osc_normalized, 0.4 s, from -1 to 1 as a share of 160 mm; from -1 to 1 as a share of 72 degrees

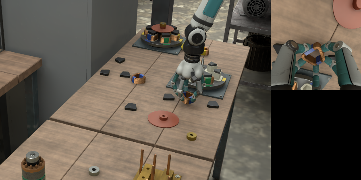R 459 161 902, 0 0 -100, 82 -57 0, 47, tips 0 -33 146, 31 -8 145, 17 24 145, -18 25 145, -34 -9 145. Base. Camera 219 1644 1707, 26 -84 -47, -94 -32 6

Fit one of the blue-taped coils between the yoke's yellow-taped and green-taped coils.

[0.018, -0.147, 0.235, 0.004, -0.005, -0.196, 0.60, 0.000, 0.000, 0.000, 0.000, 0.000, 0.000, 0.000, 0.000, 0.000, 0.000, 0.000, 0.000, 0.000, 0.000, 0.000, 0.000, 0.000, 0.000]
